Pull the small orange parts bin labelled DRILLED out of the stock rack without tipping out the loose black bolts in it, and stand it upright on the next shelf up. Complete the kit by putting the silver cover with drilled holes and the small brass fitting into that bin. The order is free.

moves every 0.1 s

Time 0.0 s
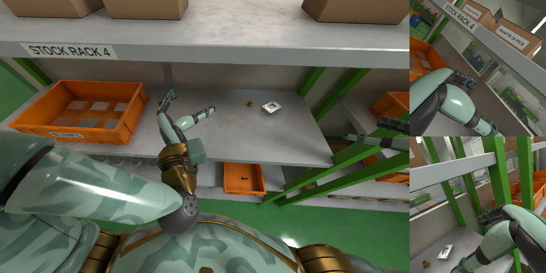C555 R582553292470547583593496535081t513490603i518589604m503590605e603575226 L493547306551501586586499449081t513510603i518411604m503411605e448518258

R498500499t500501500i500499500m500499500 L499500499t500499500i500501500m500501500
R496501504500498499500 L501502501498501499500t500497501i500502501
R493503512500495497500i500499500 L505506504494503497500t500491502i500505501m500503500
R489507523500491495500t500501500m500498500 L511510508490506493500t500496501i500503501m500501500
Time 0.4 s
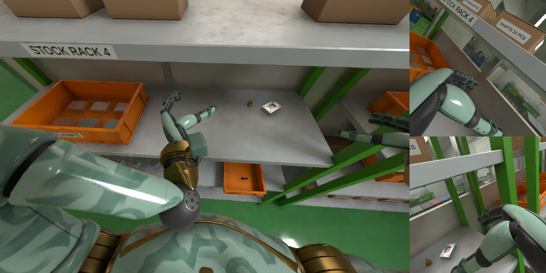C555 R580554296467548582591493540081t513491603i518588604m503589605e603575227 L495549308554505584584493447079t513505605i518415605m503412605e447518260

R485511533501486493500t500503501i500499501m500496500 L517514511486510490500t500499500m500501500
R480517539502482490500i500498501m500497500 L523517511483513488500t500499500i500503500m500505500
R475523542502479487500i500497501m500499500 L529519508481515485500t500498500i500504500
R472531539503477485500t500505501i500497501m500499500 L533519503481515482500t500495500i500504500m500505500
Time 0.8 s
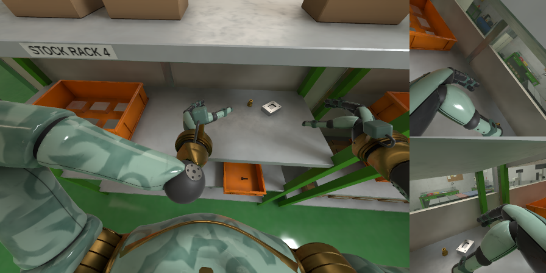C555 R571563313454553571574479564079t513494604i518585605m503586605e603573229 L507557311571512570568462438073t513503605i518419606m503417605e444523268

R470537533504475484500t500513502i500492502m500496500 L534518498482515480500i500504500m500505500
R468540524504474483500t500504500i500496500m500495500 L534517493482514479500t500497500i500504500m500505500
R467541515504474483500t500501499i500498499m500495500 L532516489481512479500t500496500i500504500m500506500
R466542506505474483500t500499499i500500499m500495500 L530515486480510478500i500503500m500505500
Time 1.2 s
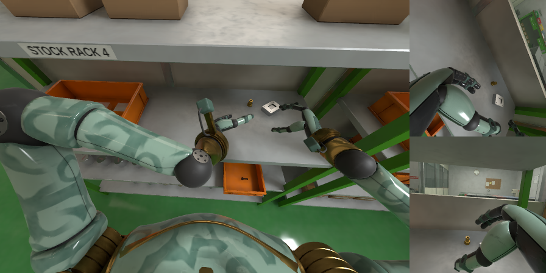C555 R557581322444563554537460584068t513500605i518580606m503580605e603572233 L523564308585505553539427444063t513498605i518424606m503423605e445530277

R465542498505473483500t500502499i500498499m500496500 L528514484479508478500t500496500i500504500m500505500
R465541491506473484500t500504500i500496500m500495500 L525513483478505478500t500496500i500504500m500505500
R466540486507473485500t500505500i500495500m500495500 L522512482477503479500i500504500m500505500
R467538480507473485500t500506500i500495500m500495500 L520510483477500480500t500497500i500504500m500504500
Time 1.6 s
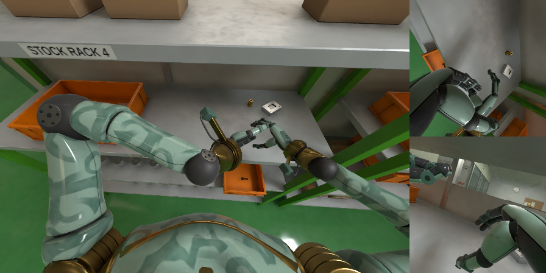C555 R542599318442572538491448585059t513504605i518576605m503575605e603571238 L534569301587494548509405471053t513494605i518428606m504429605e448538285

R467535475508473486500i500496500m500495500 L517509486476498481500t500496500i500504500m500503500
R470530471510474487500t500505500i500496500m500495500 L513508488476496482500
R474526469512476488500i500495500 L510506491477494484500t500499500i500501500
R480520469513479490500t500506500i500497500 L508504494479494486500t500490499i500506499m500504499
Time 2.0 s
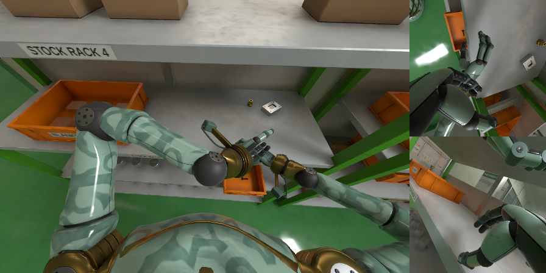C555 R532610307444578529455442568049t513509604i518571605m503570605e602575241 L539572298582490556487401503048t513491605i518431606m504431605e452546290

R487514471513482493500t501516498i500490499m500495499 L506504497481494488500t500498500i500502500m500501500
R494509478512487495500t500503500i500497500m500498500 L503503498485495491500i500499500m500499500
R499506486509493497500t500496500i500501500m500501500 L501502499490496494500t500503500
R501503492506497498500 L500501500494497497500
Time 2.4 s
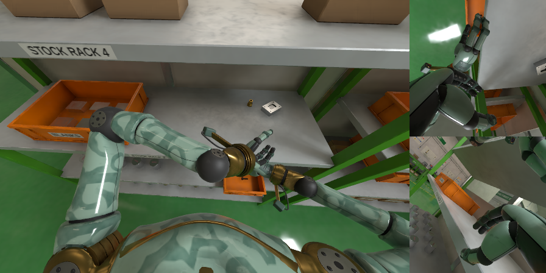C555 R529615298445577533439436546041t513514604i518567605m503568605e603578238 L542573298576494565471407525045t513489605i518432605m504431605e453551292

hold
hold
hold
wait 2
L498500497
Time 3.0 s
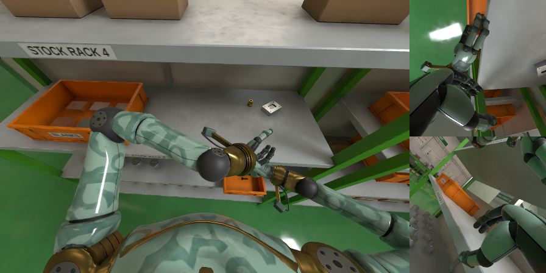C555 R529615298445577533438436545046t513511604i518568605m503569605e603578237 L542573298575494566471408525046t513490604i518432605m504431605e454551292

R498501497 L497500497
hold
L498500499500500499500
L499500499
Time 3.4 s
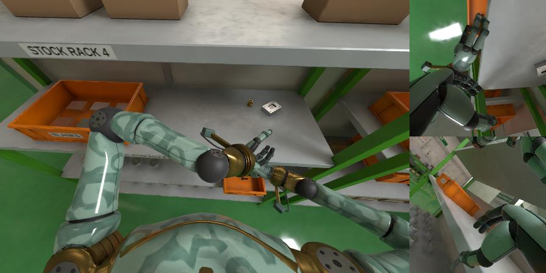C555 R529615297445577533438436545046t513511604i518568605m503569605e603578237 L541573297575494565470408525046t513490604i518432605m504431605e453551292

hold
hold
R499503498e500504501 L499503498e501507501
R499508498e500509501 L499507498e502510501
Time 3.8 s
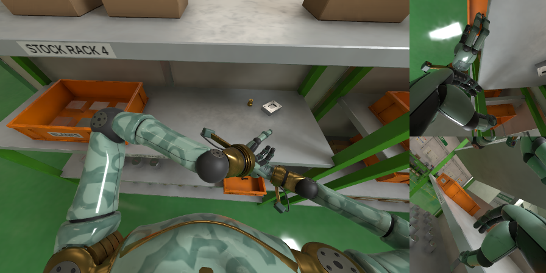C555 R529615297445577533438436545046t513511604i518568605m503569605e603577237 L541573297575494566470408525046t513490604i518432605m504431605e453551292

R498511498e500513501 L499511499e501513501
R498515499e500516501 L498514499e500516501
R499519499e500519501 L498518499e500519500
R499522498e500521501 L499521499e501522500
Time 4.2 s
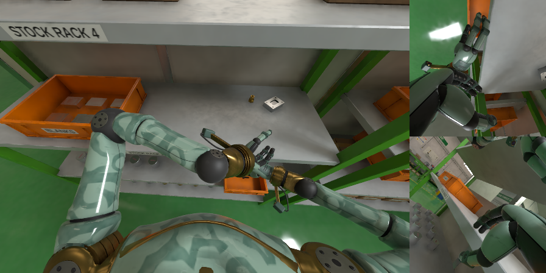C555 R529615297445577533438436545046t513511604i518568605m503569605e603577237 L541574297575494566470408525046t513490604i518432605m504431605e453551293

R499525498e500524501 L499524499e501524501
R499526498e499524502 L499526498e501525501
R499524498e500524501 L499525498e501524501
R498523498e500524501 L499523499e501523501
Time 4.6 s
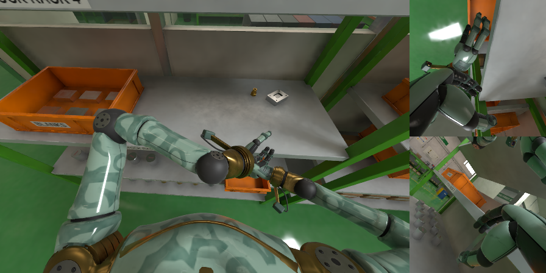C555 R529616297445577533438436545046t513511604i518568605m503569605e603577237 L541575297575494565470408525046t513490604i518432605m504431605e454552293

R498521498e500521501 L498520499e500521500
R499519499e500520501 L498519499e500521500
R499520498e500521500 L499520499e501522500
R499522498e500522501 L499521499e501522500
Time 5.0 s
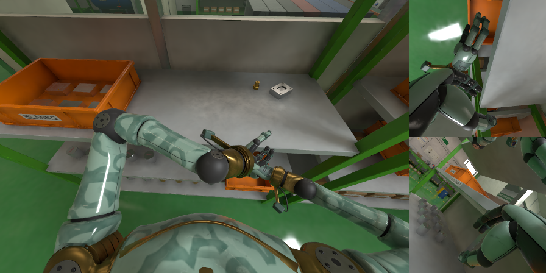C555 R529616297445577533438436545046t513511604i518568605m503569605e603577237 L541575297575494565470408525046t513490604i518432605m504431605e454552293

R499523499e500523501 L499522498e501523500
R499522499e500523501 L499522499e501523501
R499521498e500521501 L499521499e501521501
R499520498e500520501 L498519499e500520500
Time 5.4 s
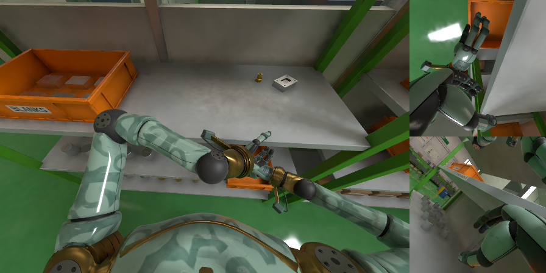C555 R529617297445577533438436545046t513511604i518568605m503569605e603579237 L541575297575494566470408525046t513490604i518432605m504431605e454553293

R499521499e500522501 L498521498e500521500
R499520499e500522501 L499520499e501522500
R499521498e500522501 L499521499e501522500
R499522498e500522501 L499522499e501522500
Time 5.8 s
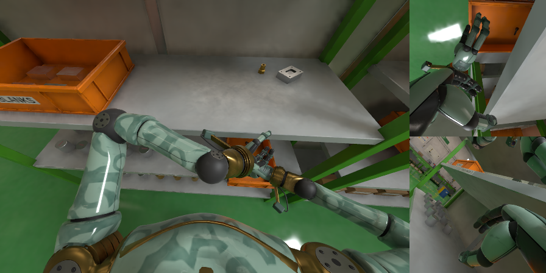C555 R529616297445577533438436545046t513511604i518568605m503569605e603577237 L541575297575494566470408525046t513490604i518432605m504431605e454552293

R498522498e500523501 L499522499e501523501
R499520499e500521501 L499520499e501521500
R499521499e500522501 L499521499e501522500
R499521499e500523501 L499521499e501522500
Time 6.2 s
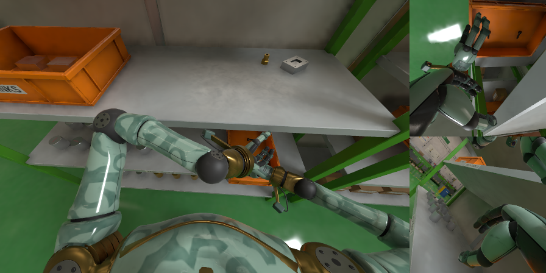C555 R529616298445577533438436545046t513511604i518568605m503569605e603577237 L541575298575494566470408525046t513490604i518432605m504431605e454552293

R499522498e500523501 L499521499e501522500
R499522498e500522501 L499521499e501523500
R499522499e500523501 L499522499e501523501
R499521499e500522501 L499521499e501521501
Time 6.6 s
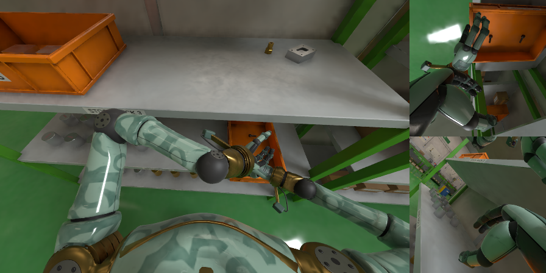C555 R529616297445577533438436545046t513511604i518568605m503569605e603578237 L541575298575494566470408525046t513490604i518432605m504431605e454553293

R499519499e500519501 L499519499e500520500
R499519499e500520501 L499520499e500521500
R499520499e500521500 L499519499e500521500
R499518499e500520500 L499517499e500519500
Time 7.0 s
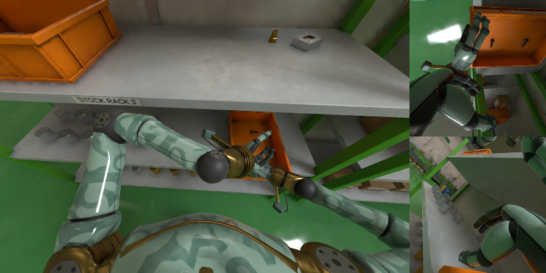C555 R529616298445577533438436545046t513511604i518568605m503569605e603578237 L541575298575494565470408525046t513490604i518432605m504431605e454553293

R499513499e500517499 L499513499e500516499
R499509498e500511500 L499509499e500511499
R499506499e500506501 L499505499e500506500
Le500503501
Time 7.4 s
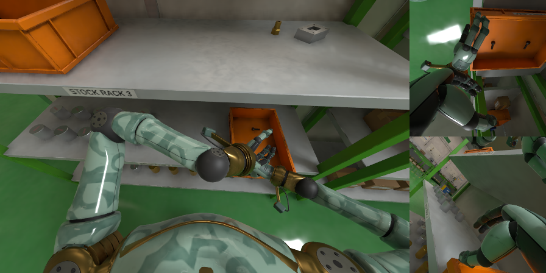C555 R529615297445577533438436545046t513511604i518568605m503569605e603577237 L541573298575494566470408525046t513490604i518432605m504431605e454552293

R500501499
hold
hold
R502501504501501498500 L497501500496498498500
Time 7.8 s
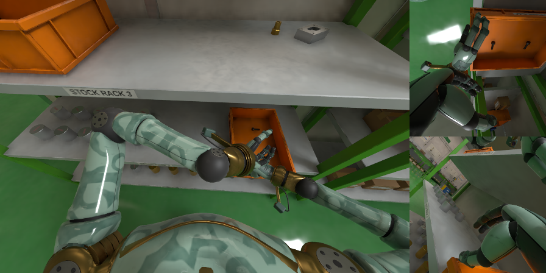C555 R529615298445577534438436545046t513511604i518568605m503569605e603577237 L541573298575494566470408526046t513490604i518432605m504431605e454552293

R505502510502503496500 L495502501491496496500
R509502516503504496500 L494503502485494493500
R514501520504503496500 L492504503480492491500
R520500525506500494500 L490505505476490490500
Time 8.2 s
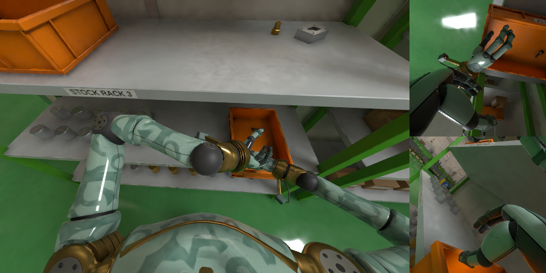C555 R535616306452578540436438545046t513511604i518568605m503569605e603578239 L538575299568504574457421544046t513490604i518432605m504431605e451556294

R526501529508496492500 L489506506473489489500
R530501529509493491500 L489508506472489489500
R532501528510491489500 L489510507472488489500
R533501526511489487500 L489513508472487490500
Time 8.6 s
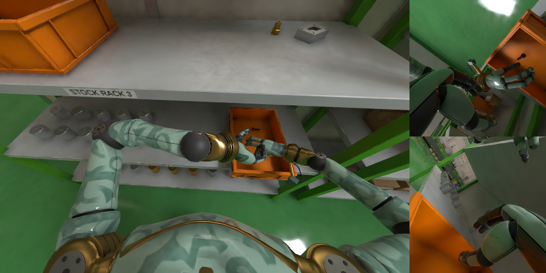C555 R549616319458579545422443527046t513511604i518569605m503569605e602578245 L533580303556527578436454562046t513490604i518432605m504431605e445564295

R533500524512489486500 L489517510472487492500
R533499522512489484500 L490522514472487493500
R534499521512491483500 L492527518472486495500
R534500521510493483500 L495534527472487497500
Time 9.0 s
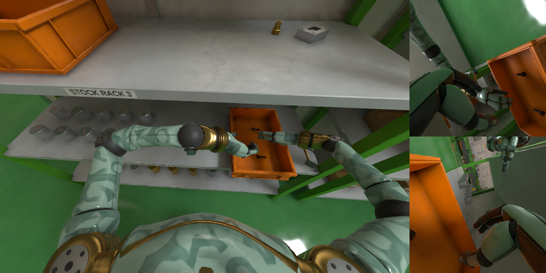C555 R565616329469579553408461505046t513511604i518569605m503569605e599578253 L530591310544556570421488560046t513490604i518432605m504431605e440573295

R534501521508495483500 L499540535473489497500
R534501519505499483500 L501540540475492493500e510530498
R532501517503502485500 L502537541477494488500e513534496
R528500512501504488500 L502531537482493485500e515533494
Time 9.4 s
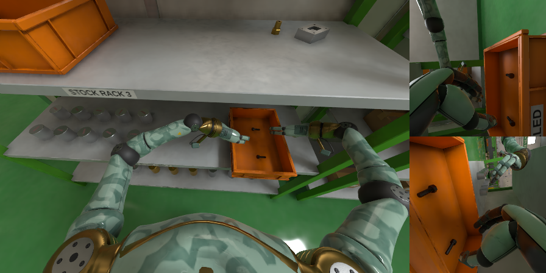C555 R580617337486581557402482501046t513511604i518569605m503569605e594577262 L530609327546573550415520549046t513490604i518432605m504431605e443585293

R523498508499505491500 L501526531488492484500
R516498504499504493500 L501519522495493488500
R509499502500503496500 L501512514500495493500
R504499500500502498500 L500506506501497497500
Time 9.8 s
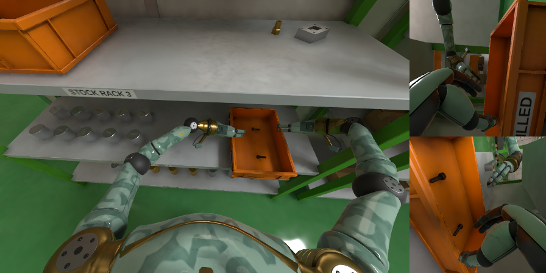C555 R588616339496583556401490507046t513511604i518569605m503569605e592575266 L531616336552570549415536539046t513490604i518432605m504431605e448595290

hold
R498499498
hold
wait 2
L500498499
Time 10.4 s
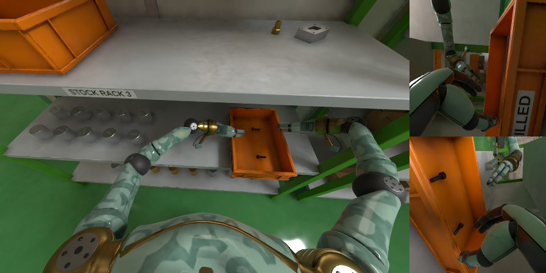C555 R588616339496583556401491507046t513511604i518569605m503569605e592575266 L531617336552570549415536538046t513490604i518432605m504431605e448596290

R498499498
L500499498
hold
hold
hold
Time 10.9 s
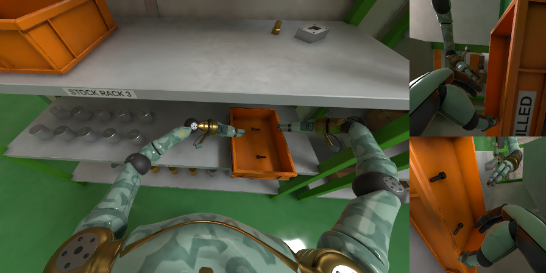C555 R588616340496583556401491507046t513511604i518569605m503569605e592575266 L532616336552570549415536538046t513490604i518432605m504431605e448596290

R499506497502502500500 L499506501502499500500
R500514495503503499500 L498514503504499500500
R501521495503503499500 L498521502504499500500
R500525497502502500500t500502500i500498500m500497500 L499525501t500498500i500502500m500503500
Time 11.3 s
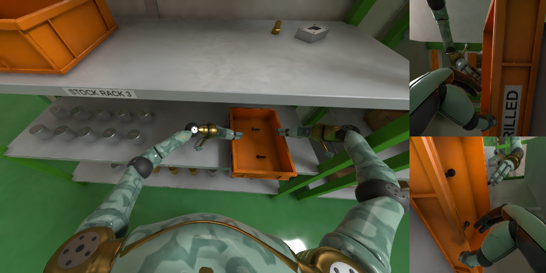C555 R589624339499581559401491511046t513511604i518569605m503569605e594578263 L531623338551567553415534539046t513490604i518432605m504431605e449599289

R499524498t500507500i500496500m500498500 L499524500501499500500t500493500i500504500m500502500
R497520498500501500500t500503500i500497500m500497500 L500521499t500496500i500503500m500503500
R496516498t500504500i500495500m500495500 L501517498t500495500i500505500m500505500
R496511498i500496500 L501512498
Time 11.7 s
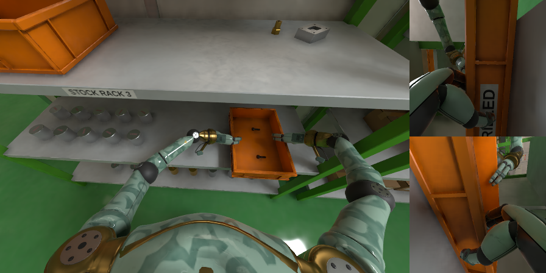C555 R588632339499580559401491512036t513515604i518564605m503564605e592582264 L532632338551567554414534538036t513484605i518436605m504436605e453603286

R497505498t500505500m500499500 L500506498t500494499i500504499m500501500
Rt501517496i500489498m500496499 L499502498500500501500t501484496i500511498m500503499
R498500499t500504500i500496500m500498500 Lt502475492i500516496m500506498
Rt500511497i500491498m500494499 Lt501485496i500511498m500505499
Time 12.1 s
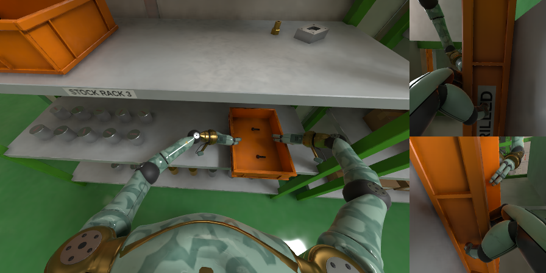C555 R588633339499580560401491512021t514525603i518556605m503561605e591583265 L532633338551568553414534538011t514467600i517446603m504441604e453603287

Rt499498502i500498501m500496501 Lt501485494i500511496m500505498
Rt499499502i500498501m500496501 Lt502483492i500512496m500505498
Rt499499502i500499501m500496501
Rt500503500i500496500m500495500 Lt502478489i500515496m500509499
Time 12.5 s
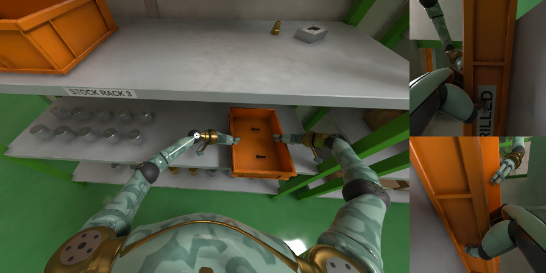C555 R588633339499580560401491512017t512525605i518553605m504555606e591583266 L532633339550568554414534537004t514466600i517451601m504446602e453603287

Rt500506500i500495500m500494500 Li500513496
Ri500495500m500494500 Lt502478488
Rt500505500i500495500m500495500
Rt500505500i500495500m500494500 Li500511496
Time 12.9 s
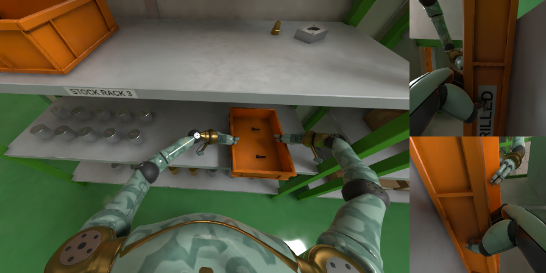C555 R588633340500580560401491512005t513531605i518547606m504549606e591583266 L532633339549569554413533536000t514465601i517453602m504452602e453603288

Rt500505500i500494500m500494500
Rt500500499m500494500
Rt501511496i499493497m500496498
Rt503525488i498485492m500493495
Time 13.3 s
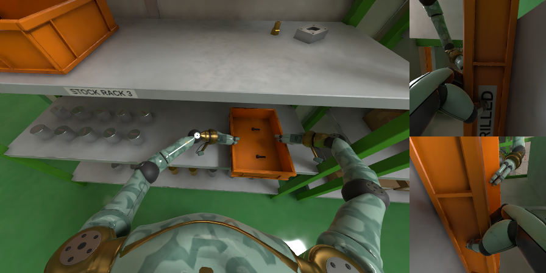C555 R588633340499580559401491512000t513532605i518543606m503545606e591583266 L532633339549569554413533536000t515465601i518453602m504452602e454603288

Rt505536479i498479487m501489492
R499499499t505535479i497479487
R499496499t505535479 L498499498
R499492499 L498495498
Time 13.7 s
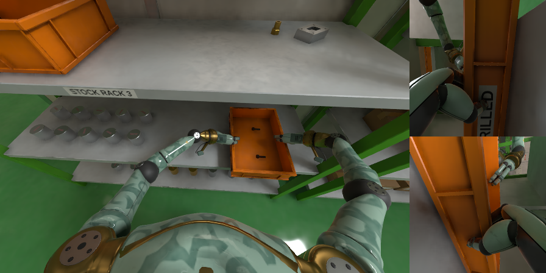C555 R588632339499581559401491512000t513534604i518544605m506545605e591583266 L532632339548569554413533536000t515465601i518453602m504452602e453603287

R499490499i498478487m498488493 L499492498
R498489498 L499489497t502474486i499514495m500506498
R498489497e500500499 L499487496
R498490497 L499488495
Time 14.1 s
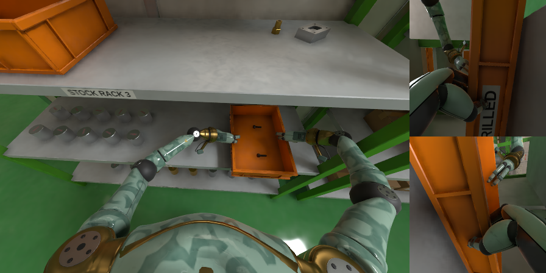C555 R588629338500581559401491512000t511534604i517544605m503546605e593581263 L532629338549568554413533537000t515464601i522453603m503453602e452601287

R497494498 L499493496t502474485i495517493m501507497
hold
hold
R498499498
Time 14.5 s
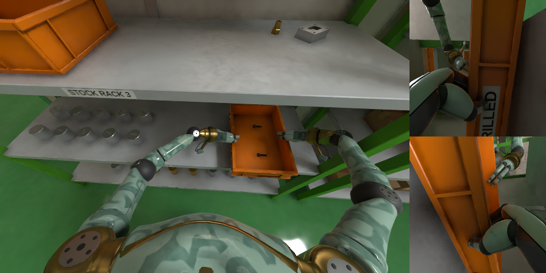C555 R588628338500580559401491512000t511534604i517544605m503546605e593581262 L532628338549568554413533538000t515465601i519454604m504453603e451601287

R497499497 L498497496
R493500492499500501500 L494496491500501500500
R488501487498500502500 L489495485499501501500
R484501479498500503500 L485494478498501502500
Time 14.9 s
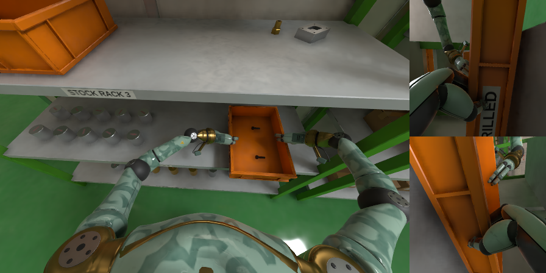C555 R584629335498582558401489512000t511534604i517544605m503546605e595580259 L528627334548570553413532537000t515465602i519454604m504453603e447600287

R483500471499500503500 L484494471498502502500
R487498461499501502500t508533480 L487494463499503501500
R492497453499503501500 L493495458499504500500e480501493
R498497450500504500500 L500495457499506499500
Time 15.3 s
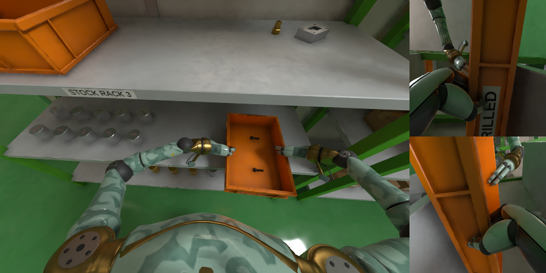C555 R580628317498582557402487515000t512534604i517544605m503546605e602577243 L524626319548572551413530539000t515464601i519454604m504453603e435599286

R504497449500505500500 L506495457500507499500
R509497449500505500500 L511496459500507499500
R513497450499506500500 L514496460499507499500
R515497451499506501500e492483461 L517495461499508499500t504473484m500507496
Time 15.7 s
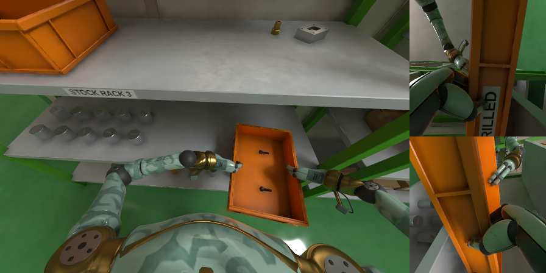C555 R585627296503582557404487524000t512534604i517544605m503546605e602569222 L529624303552572546417530547000t515464602i519454604m504453603e434602284

R517496452500506501500e488484462 L519495462500508499500
R518496452500506500500 L521495463500509498500
R519496452499507500500 L522495464499509498500
R520496453499507500500 L523495465499509499500
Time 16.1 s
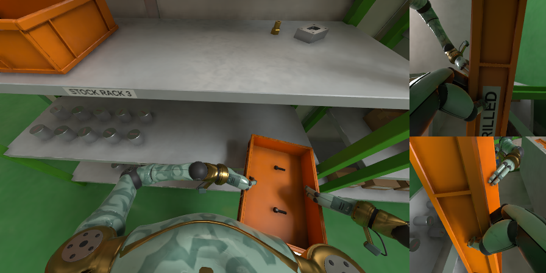C555 R593625275509582556407487534000t512534604i517543605m503546605e595563204 L539622287557572540423531555000t515465602i519454604m505453603e442606284

R521496454500507500500 L524495466500508499500
R521496455500507500500 L525495467500508499500
R522496455500507500500 L526495467500509499500
R522496455500507500500e486497486 L527495467500509498500
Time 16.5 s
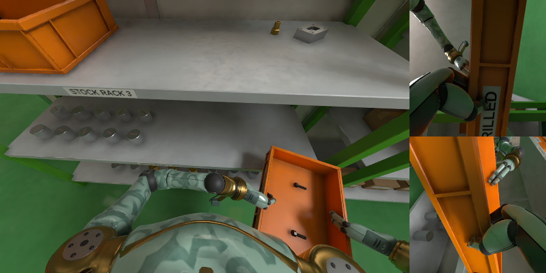C555 R602623258514582556410487543000t512534604i517543605m503545605e585562193 L549621275560572535428530563000t515465602i519454604m505454603e455609283

R522496455499507500500 L527495468499509498500
R522496457499507500500 L527495469499508499500
R521496459500506500500 L526495470500508499500
R518496465500505500500 L523495474500507499500
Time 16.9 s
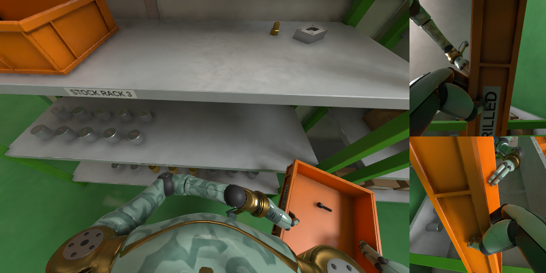C555 R613622237520582554416486552000t512534604i517543605m503545605e581562189 L563620261564572527436530571000t515465602i519454604m505454603e469609281

R515497471500505499500 L519495479499506498500
R510498479500504499500 L513497484499505498500
R506498486500503500500 L508498489500504499500
R503498493 L503498494
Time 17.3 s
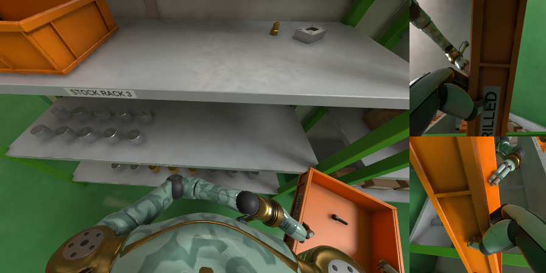C555 R617622229523582552419486557000t512534604i517543605m503545605e580564188 L568619255565572524440530574000t515465602i519454604m505454603e476607278

hold
L499499499
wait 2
R499497500 L498497499
R499494500e503495503 L498494499e501497499
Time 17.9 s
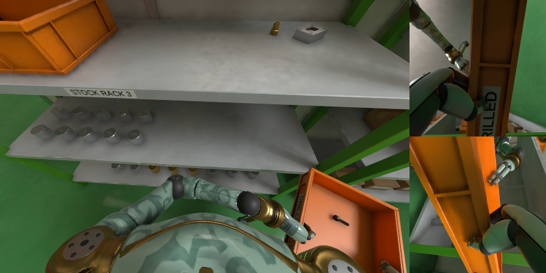C555 R618621229523582552419487557000t512534604i517543605m503545605e580564188 L568618255565572524440530574000t515465602i519454604m505454603e477607278

R499491500e503492503 L499491499t504472483m499508495e501493498
R499488500e503490502 L499488499e501488499
R499485500e503488502 L498484499e501484500
R498482500e502485502 L498481499e501481500
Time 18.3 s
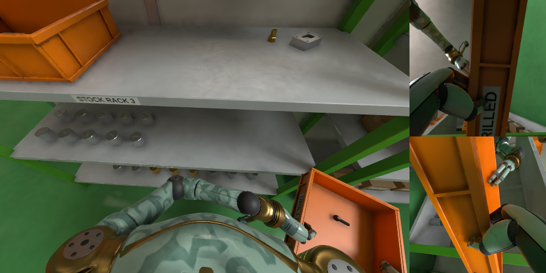C555 R618621229523582552419487557000t512534604i517543605m503545605e580564189 L568618255565572524440530574000t515465602i519454604m503454603e477608278

R499480500e502482501 L498479499e501479500
R499477500e502480502 L498476499e501477501
R499474500e502478501 L499474499e502477501
R499474500e501479501 L498474499e502477501
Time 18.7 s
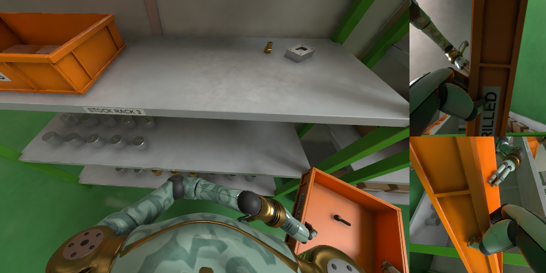C555 R618620229523582552419487557000t512534604i517543605m503545605e580564189 L568617255565572524440530574000t515465602i519454604m502454603e477608278

R499476500e502480501 L498476499e502478501
R499480500e503483502 L498480499m502509494e501480500
R499481500e503484502 L498480499e501480500
R499480500e502483501 L498479499e501480500
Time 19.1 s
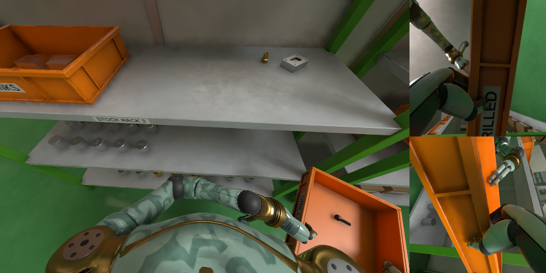C555 R618619229523582552419487557000t512534604i517544605m503545605e580563189 L568617255565572524440530574000t515465602i519454604m505454603e477608278

R498481500e502483501 L498480498m499508495e501480500
R498480500e503482502 L498480498e501480500
R499480500e503482502 L498479499e501480500
R499480500e503483502 L499480499e501479500
